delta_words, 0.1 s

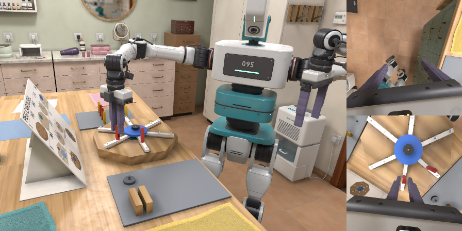R -197 458 949, 0 100 0, 80 0 -61, 26. L 468 335 833, 0 100 -1, -76 0 -65, 115. Base. Camera 1442, 2 38 92, 100 -5 0

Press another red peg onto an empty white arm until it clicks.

R close 1 L right 0 B500500500
